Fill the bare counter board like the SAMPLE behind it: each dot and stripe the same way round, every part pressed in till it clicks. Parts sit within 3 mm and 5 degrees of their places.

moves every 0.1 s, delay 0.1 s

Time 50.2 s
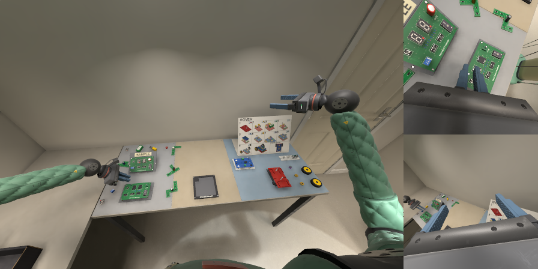C541 R589577398434534567572501570110e659641273 L388687365553582522539499408013e310576256

L478493545502481498500
L479494544502481498500
L479495544501481499500
L479495544501481500500e508502526
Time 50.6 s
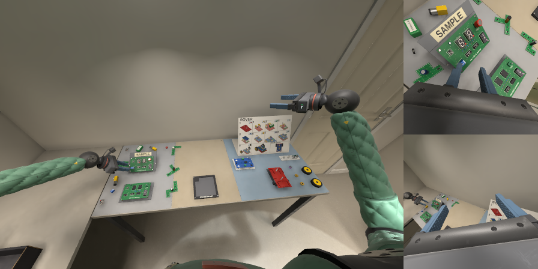C542 R589577398434534567572501570110e659641272 L378685386546580539566499424039e312578262

L479495545501481500500e509501529
L478495545501480500500e510501530
L479495545500481501500e511501531
L479495545499481502500e513501534
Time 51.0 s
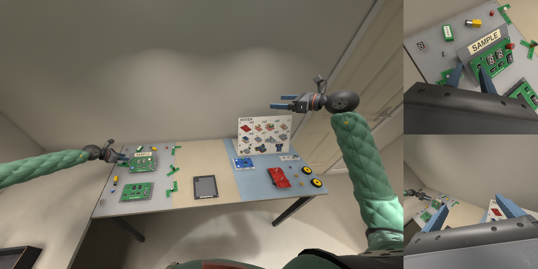C542 R589577398434534567572501570110e659641272 L368684405534579551584499445039e315577272

L480496543497481502500e515501536
L481498540495482503500e518502540
L487513526495485503500
L493527513495487503500
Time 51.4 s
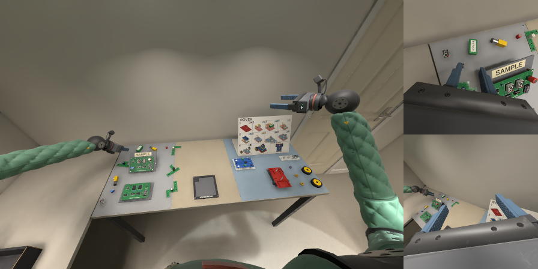C542 R589577398434534567572501570110e659641271 L361684420520583553594499465039e321578285

L498535501
L500531499499497501500
L499524497
L501515498
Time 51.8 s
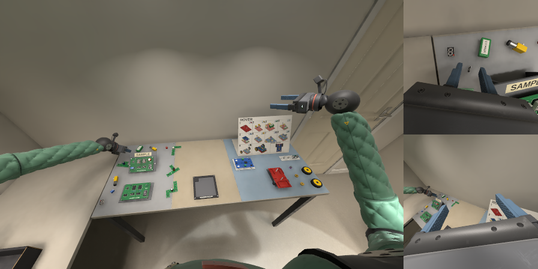C542 R589577397434534567572501570110e659641271 L360698422514585551597500474039e325584289

L500508498
hold
L501498499
hold
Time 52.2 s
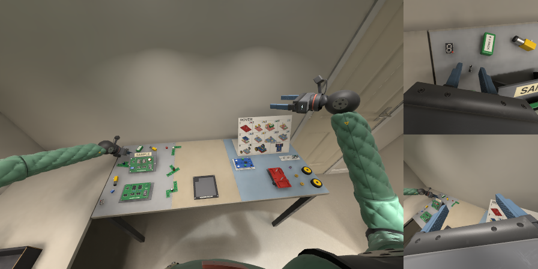C542 R589577398434534567572501570110e659641271 L360701422514585551597500474039e325585290

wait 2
L502505503500503500483
L504511507500505500500
L504513506500504500500e513511517
L502511502
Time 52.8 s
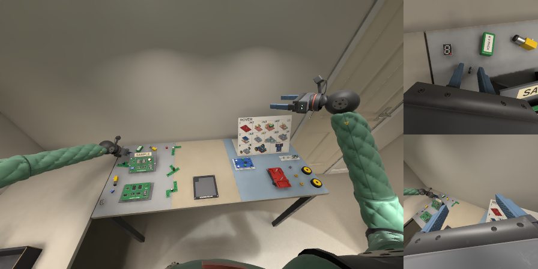C542 R589577398434534567572501570110e659641272 L361704424516585550595500470022e328588293

L500506499
L501502498
hold
L501499498
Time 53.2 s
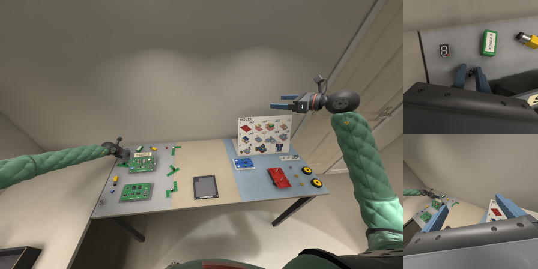C542 R589577397434534567572501570110e659641271 L361707424516585550595500469022e328588294

hold
hold
hold
L500498499500501500478
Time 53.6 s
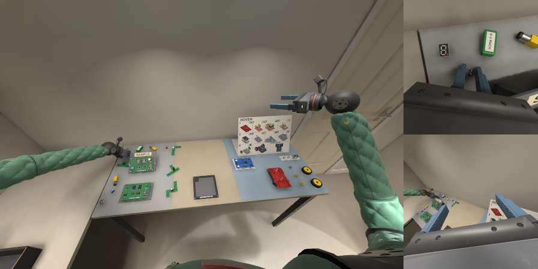C542 R589577398434534567572501570110e659641271 L361707424516585550595500469022e328589294

hold
hold
hold
hold
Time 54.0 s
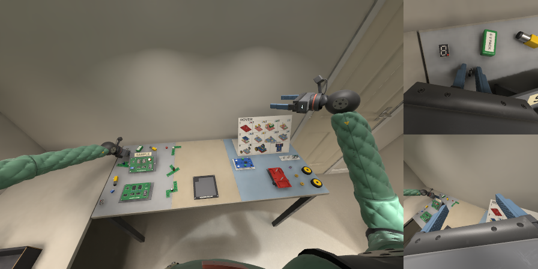C542 R589577397434534567572501570110e659641271 L361707424517585550595500468013e328589294

hold
hold
hold
hold
hold
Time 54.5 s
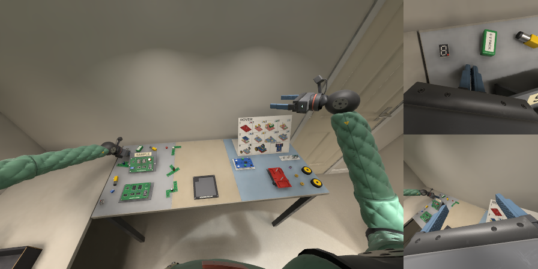C542 R589577398434534567572501570110e659641271 L361707424517585550595500468005e328589294

L502487497500498500500
L502474496500496500500
L502464495501491500500
L503461492500485500500
L506462488500481500500
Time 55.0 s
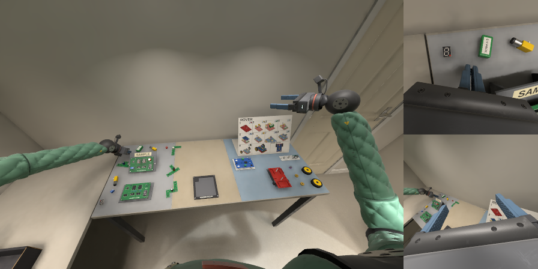C542 R589577397434534567572501570110e659641271 L362694422510585552598500481005e324582289

L507467485500480500500
L510474480500480500500
L512480476500481500500e496498493
L515484472500480500500
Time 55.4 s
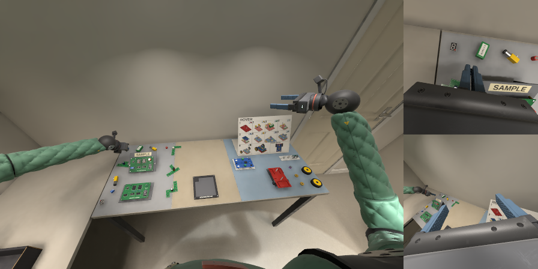C542 R589577398434534567572501570110e659641272 L365684417497585553600500505005e320580283

L515488470500480500500
L516493468500481500500
L516494467500480500500
L516496468500480500500e502506502
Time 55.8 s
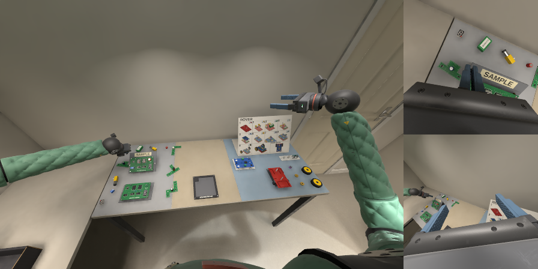C542 R589577398434534567572501570110e659641272 L371680404482585550594500533005e318581278

L517497467500480500500
L517499468500481500500
L516500467499481500500
L516500467499481500500
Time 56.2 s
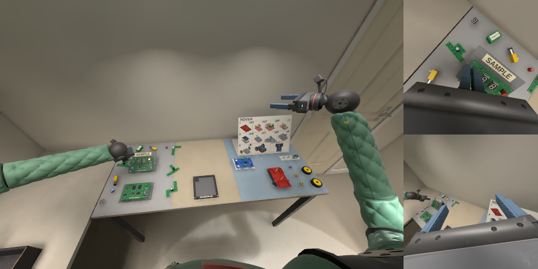C542 R589577398434534567572501570110e659641272 L378679391469585544581500558005e319584278

L516501467500480500500e507510509
L517501468500480500500e508510511
L517503468500481500500e509513511
L517505467500481500500e509516510
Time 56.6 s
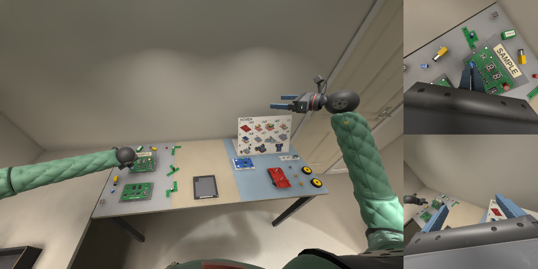C542 R589577398434534567572501570110e659641272 L385680378459585533562500579005e321588280

L516506467500480500500e509515510
L516507468499480500500
L516509468499480500500
L515512468500480500500
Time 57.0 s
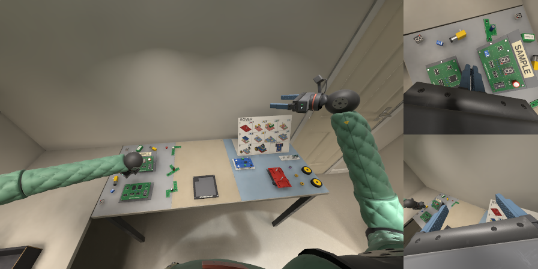C542 R589577398434534567572501570110e659641272 L392683365451585520537500593005e324595283

L515514470500481500500
L514517471500481500500
L513518473500481500500
L512518476500483500500
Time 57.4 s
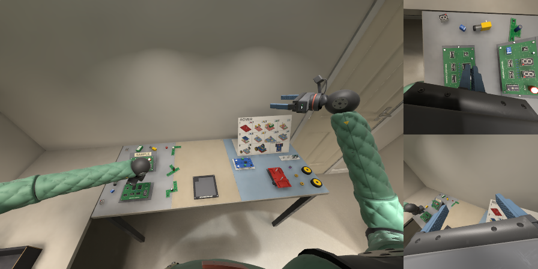C542 R589577398434534567572501570110e659641272 L398690353447585506510500599005e328603283

L510516480499486500500e510516505
L507515485499490500500e508511505
L504513490500494500500
L502509494
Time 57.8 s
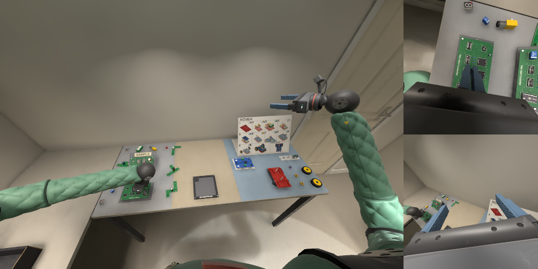C542 R589577398434534567572501570110e659641272 L402697345447585495492500600005e330609284

L500506497
hold
hold
hold
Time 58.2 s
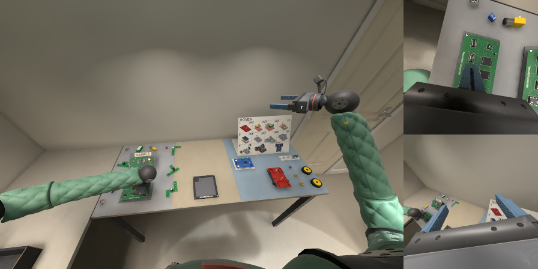C542 R589577398434534567572501570110e659641272 L402699345447585495491500600005e331610284

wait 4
L498500498
L498502498
L498503498
L499503499
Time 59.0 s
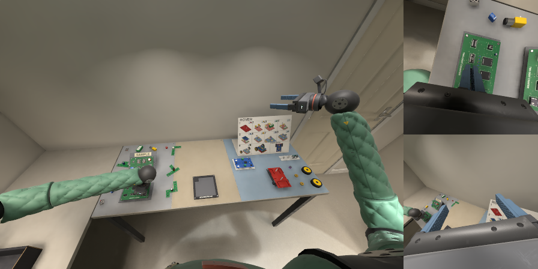C542 R589577398434534567572501570110e659641272 L402700344447585495491500600005e331610284

L499504499
L499505499
L499505499
hold
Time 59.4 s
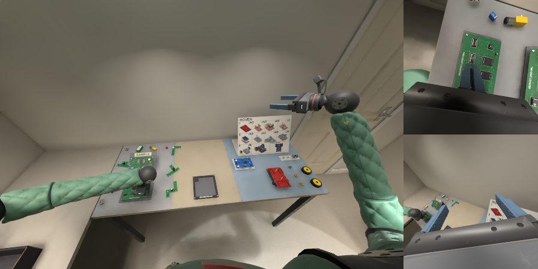C541 R589578398434534567572501570110e658641272 L402701345446584495491500600005e331610284

hold
L498507498
L498510498
L497512498
L497512498
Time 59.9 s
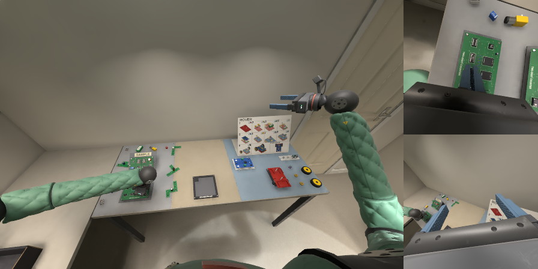C541 R589578398434534567572501570110e658641272 L401702345446584495491500600005e331611284

L496513498
L496514498
hold
L496513498
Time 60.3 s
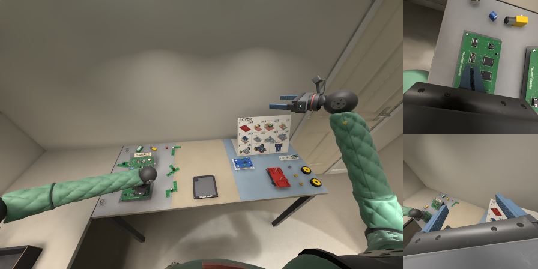C541 R589578399434534567572501570110e658641274 L401702346446584495491500600005e331611285

L497509498
L498505498
L498501498
L499498499
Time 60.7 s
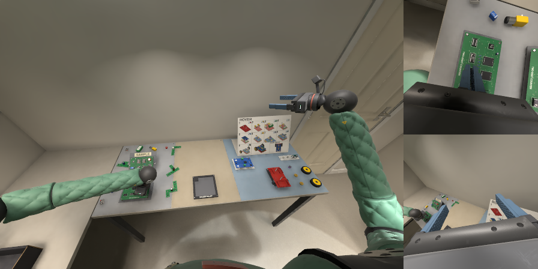C541 R589578399434534567572501570110e658641273 L401701345447584495491500600005e331611284

hold
hold
hold
hold
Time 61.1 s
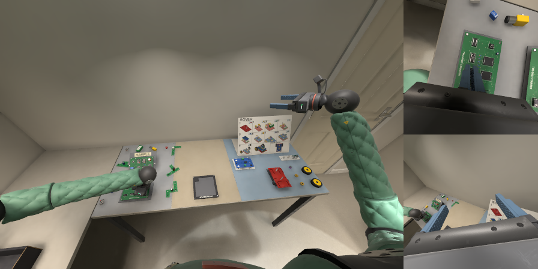C542 R589577398434534567572501570110e659641272 L402701344447585495491500600005e331611283

L499497499500499500510
L499497499500499500508
hold
hold
